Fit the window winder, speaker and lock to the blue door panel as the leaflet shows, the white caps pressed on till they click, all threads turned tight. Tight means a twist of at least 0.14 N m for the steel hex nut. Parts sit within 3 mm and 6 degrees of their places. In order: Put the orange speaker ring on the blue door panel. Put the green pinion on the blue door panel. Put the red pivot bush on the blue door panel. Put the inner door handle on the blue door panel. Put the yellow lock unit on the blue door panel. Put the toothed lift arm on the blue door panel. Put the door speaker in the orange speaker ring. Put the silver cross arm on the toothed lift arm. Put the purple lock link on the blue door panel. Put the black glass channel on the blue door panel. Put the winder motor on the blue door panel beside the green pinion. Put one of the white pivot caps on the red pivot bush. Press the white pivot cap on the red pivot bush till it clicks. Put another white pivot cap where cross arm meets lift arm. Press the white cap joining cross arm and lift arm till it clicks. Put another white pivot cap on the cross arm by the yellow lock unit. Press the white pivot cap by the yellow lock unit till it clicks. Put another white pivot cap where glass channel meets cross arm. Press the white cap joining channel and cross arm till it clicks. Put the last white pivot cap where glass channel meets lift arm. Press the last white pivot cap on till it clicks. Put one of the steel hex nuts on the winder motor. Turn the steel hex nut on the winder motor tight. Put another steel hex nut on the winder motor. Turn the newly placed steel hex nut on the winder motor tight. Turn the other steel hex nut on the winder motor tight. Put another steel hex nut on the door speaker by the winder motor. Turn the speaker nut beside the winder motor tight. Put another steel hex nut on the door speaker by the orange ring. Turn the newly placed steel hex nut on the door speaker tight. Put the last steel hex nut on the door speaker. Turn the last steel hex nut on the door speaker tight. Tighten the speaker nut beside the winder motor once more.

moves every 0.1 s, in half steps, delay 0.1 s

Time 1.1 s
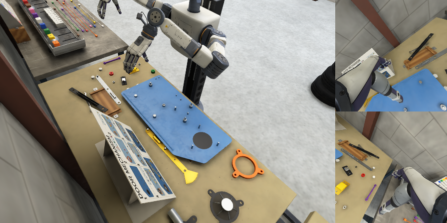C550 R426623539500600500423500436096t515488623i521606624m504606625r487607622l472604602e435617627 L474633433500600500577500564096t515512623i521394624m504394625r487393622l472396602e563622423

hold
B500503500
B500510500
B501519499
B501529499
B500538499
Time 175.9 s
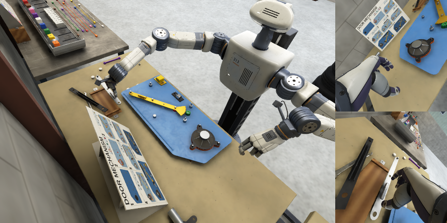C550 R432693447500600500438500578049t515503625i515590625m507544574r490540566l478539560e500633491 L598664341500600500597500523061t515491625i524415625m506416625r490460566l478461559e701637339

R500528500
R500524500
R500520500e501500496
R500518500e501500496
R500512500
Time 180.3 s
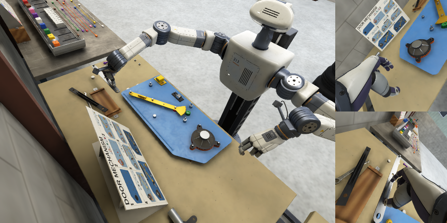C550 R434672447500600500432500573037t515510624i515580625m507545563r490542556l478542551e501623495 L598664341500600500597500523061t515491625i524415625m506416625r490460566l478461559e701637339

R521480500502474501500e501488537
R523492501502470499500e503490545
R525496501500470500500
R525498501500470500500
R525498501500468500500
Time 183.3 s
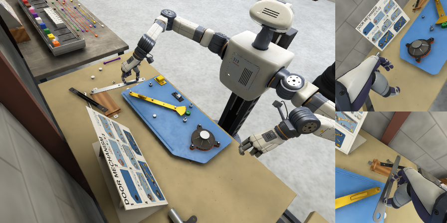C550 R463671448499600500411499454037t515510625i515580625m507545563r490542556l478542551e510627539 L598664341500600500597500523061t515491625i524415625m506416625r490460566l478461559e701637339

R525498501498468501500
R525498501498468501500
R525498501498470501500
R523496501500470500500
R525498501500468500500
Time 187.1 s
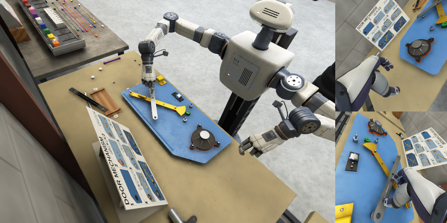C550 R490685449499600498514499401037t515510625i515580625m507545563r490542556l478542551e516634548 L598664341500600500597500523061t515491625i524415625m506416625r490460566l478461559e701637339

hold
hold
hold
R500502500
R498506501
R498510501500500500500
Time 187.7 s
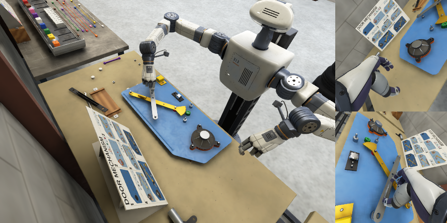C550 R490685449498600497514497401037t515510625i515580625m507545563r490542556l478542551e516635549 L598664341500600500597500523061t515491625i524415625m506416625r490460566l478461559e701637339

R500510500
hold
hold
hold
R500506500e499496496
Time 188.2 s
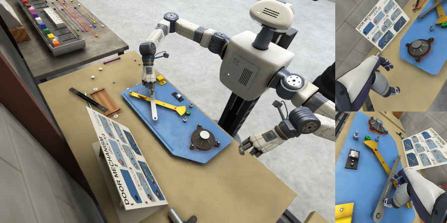C550 R490687449498600498514498401037t515510625i515580625m507545563r490542556l478542551e516635549 L598664341500600500597500523061t515491625i524415625m506416625r490460566l478461559e701637339

R500514500e499496496
R500512500
hold
hold
hold
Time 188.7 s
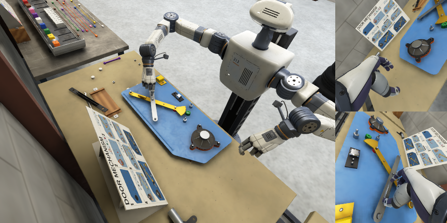C550 R490689449498600498514498401037t515510625i515580625m507545563r490542556l478542551e516634548 L598664341500600500597500523061t515491625i524415625m506416625r490460566l478461559e701637339

R501502502500500500500t501510499i501490499
Rt499500500i500499500
Rt500498500i500502500
Rt500496500i500504500
Rt500493500i500509500m500499503r500499502l500499501
Rt500493500m500499507r500497503l501497503
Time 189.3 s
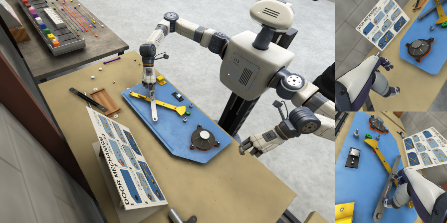C550 R490689449498600498514498401042t515507625i515583626m507545563r490542556l478542551e516634549 L598664341500600500597500523061t515491625i524415625m506416625r490460566l478461559e701637339

Rt500494500i500505500m500498507r500498506l500498505
Ri500501500m500499507r500499504
Rm500500505r500500503l500500502
Rt501499500r500500502l500501503
Rt501500500r500500502
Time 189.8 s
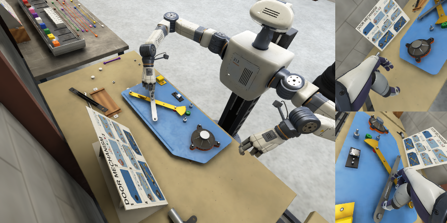C550 R490689449498600498514498401051t515500625i515590626m507543573r490540562l478539556e516634549 L598664341500600500597500523061t515491625i524415625m506416625r490460566l478461559e701637339

Rt501501499m500500501r500500502
R500490500r500500502l501500501
R499472498t500502500r500500502
R499448498t499503500r500500502
R500426500l500499501
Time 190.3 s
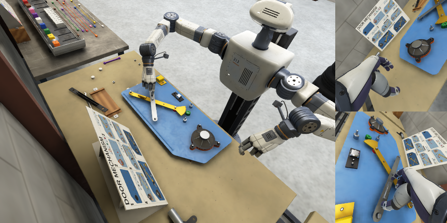C550 R490684449498600498514498401049t515502624i515590626m507543574r490540565l479540559e516634549 L598664341500600500597500523061t515491625i524415625m506416625r490460566l478461559e701637339

R500422500
R500436500
R500458500
hold
hold
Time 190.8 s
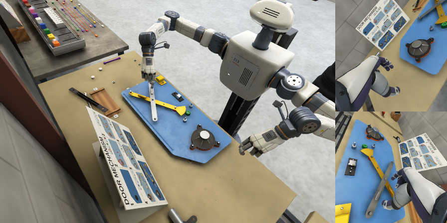C550 R490671449498600498514498401047t515504624i515590626m507543574r490540566l478539559e516632548 L598664341500600500597500523061t515491625i524415625m506416625r490460566l478461559e701637339

hold
hold
B500493500
B500481500
B500467500
B500455500
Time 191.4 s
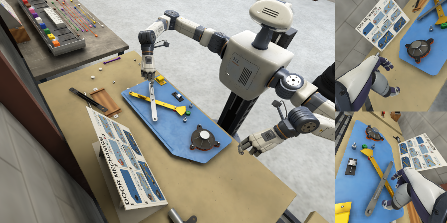C550 R486671454497600498514499401047t515504624i515590626m507543574r490540566l478539559e511632554 L594664346499600501597500523061t515491625i524415625m506416625r490460566l478461559e697637345

R495502506 B499446500
B499440500
B500436500
B500437500
B500441500
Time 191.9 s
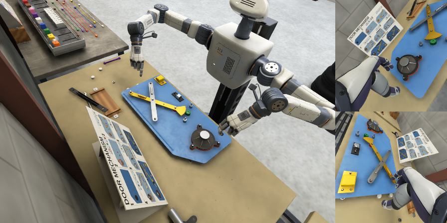C550 R468671477498600498514498401047t515504624i515590626m507543574r490540566l478539559e492632579 L576664369500600500597500523061t515491625i524415625m506416625r490460566l479461559e677637370

B500447500
B500456500
B500467500
B500481500
hold
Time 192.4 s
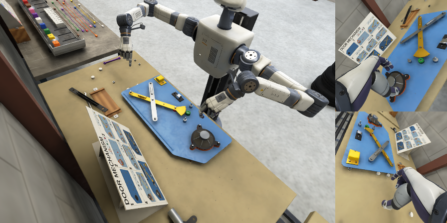C550 R452671497498600497514498401047t515504624i515590626m507543574r490540566l478539559e478632596 L560663389500600500597500523061t515491625i524415625m506416625r490460566l478461559e664637387

hold
hold
hold
hold
hold
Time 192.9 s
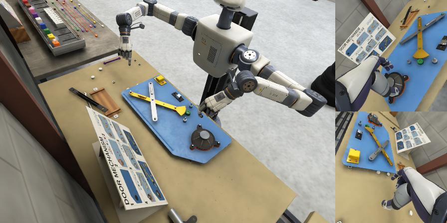C550 R453671496498600498514498401047t515504624i515590626m507543574r490540566l478539559e478632595 L561664388500600500597500523061t515491625i524415625m506416625r490460566l478461559e664637386

hold
hold
hold
Rt500497501i502503500m499500507
Rt500492501i504509500m498506526
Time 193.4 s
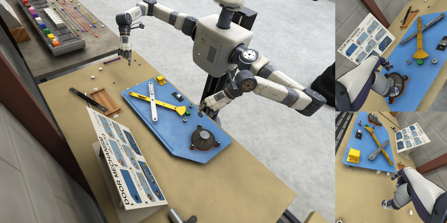C550 R453671496498600498514498401047t515504624i515590626m507543574r490540566l478539559e478632595 L561664388500600500597500523061t515491625i524415625m506416625r490460566l478461559e664637386

Rt500487500i506514499m498531545
Rt500487498i506510499m497555542
Ri505507499m500554525
Rm503535507
Rm503515500
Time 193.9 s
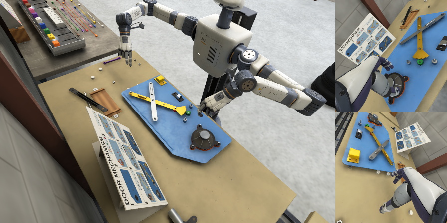C550 R453671496498600498514498401096t515489623i523605625m504597626r490540566l478539559e478632595 L561664388500600500597500523061t515491625i524415625m506416625r490460566l478461559e664637386

hold
hold
R486502515500494500500t500513502i500492501m500493500
R468504533502488499500t500517502i500488501m500489500
R443506555501480498500t500515501i500487501m500489500
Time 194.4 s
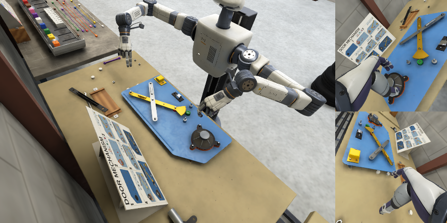C550 R450671499498600498518498402086t515498625i523598626m506600626r490540566l478539559e479632596 L561664388500600500597500523061t515491625i524415625m506416625r490460566l478461559e664637386

R427508568503474497500t500511500i500489500m500489500
R416510580504470499500t500510500i500489500m500489500
R411508585504468499500t500513500i500490500m500488500
R408510590502466499500t500512500i500490500m500488500e481494470
R408510589502466499500t500510500i500489500m500488500e475492459
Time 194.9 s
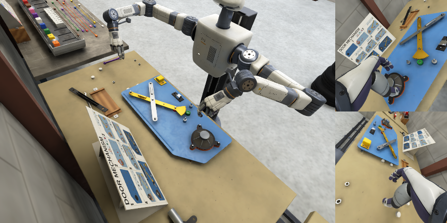C550 R430673518500600499542500409050t515516625i523581626m506582626r490540566l478539559e476633593 L561664388500600500597500523061t515491625i524415625m506416625r490460566l478461559e664637387

R417512579502468499500t500509500i500488500m500487500e475490453
R432518565502474499500t500509500i500488500m500487500e475498451
R453526546502482501500t501506499i500495499m500496499r500500499
R471532528502490501500i500496499m500495499r500501500
R486538515501494502500t501508498i500494499m500495498r500500499
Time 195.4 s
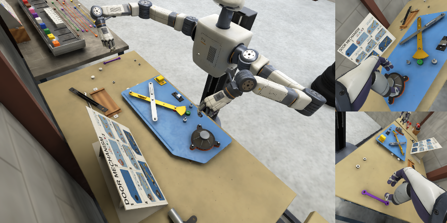C550 R415678533500600500558500419025t515527624i523567625m506568625r490540566l478539559e471633583 L561664388500600500597500523061t515491625i524415625m506416625r490460566l478461559e664637386

R492544507t501516495i499490498m500490497r500500497l501501498
R497550503t500502500i500499500m500499500r499500500l501500500
R498552501t500506498i500498499m500497499r500500499l500500498
R500548500t499490503i501505501m500505502r500500502l500500501
R500540500l500500501
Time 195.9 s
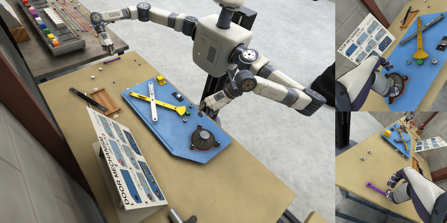C550 R414689534500600500559500419010t516536622i523562624m506562624r490540564l479539558e470637582 L561664388500600500597500523061t515491625i524415625m506416625r490460566l478461559e664637386

R500524500
R500510500t500497501
hold
hold
R500514500
R498526501502500499500
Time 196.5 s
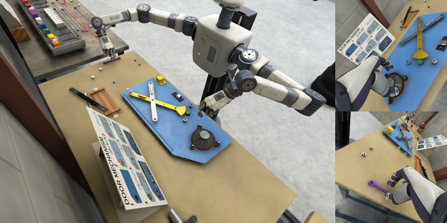C550 R414693533500600500559500419022t515528625i524565625m506566625r490540566l479539559e470638582 L561664388500600500597500523061t515491625i524415625m506416625r490460566l478461559e664637387

R498530501
R498524501
R500520500
R500518500
R500512500
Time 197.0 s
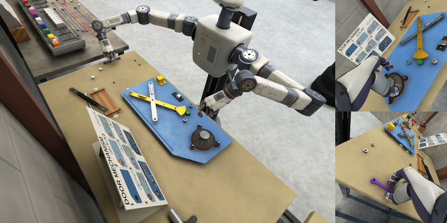C550 R414700534500600501559500419022t515528625i524565625m506566625r490540566l479539559e470640581 L561664388500600500597500523061t515491625i524415625m506416625r490460566l478461559e664637386

hold
hold
Rt500506500i500497500m500496500
hold
Ri500496500m500495500
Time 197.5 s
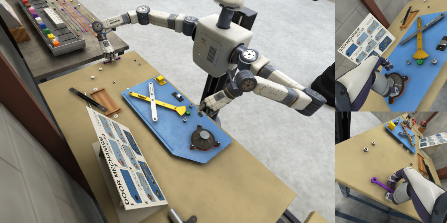C550 R414700534500600501559501419018t515530625i524563625m506563625r490540566l479539559e470640581 L561664388500600500597500523061t515491625i524415625m506416625r490460566l478461559e664637387

Rt500507499i500496500m500495500
Rt500507499m500495500
Ri500496500m500495500
Rt500505500i500496500m500495500
Rt500503500i500496500m501500500
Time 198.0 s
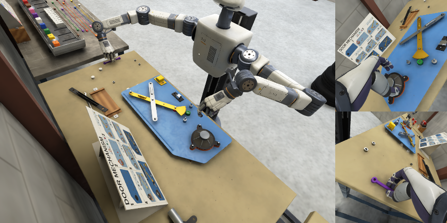C550 R414700534500600501559501419006t515536625i524557625m506556626r490540566l479539559e470640581 L561664388500600500597500523061t515491625i524415625m506416625r490460566l478461559e664637386

Rt500499500i500496501m500501500
Rt500505499i499499500m500497499
Rt501512496i499497498m499493497r500500498l500500498
Rt502519493i498495496m499491496r500500497
Rt502519493i499493497l501500497
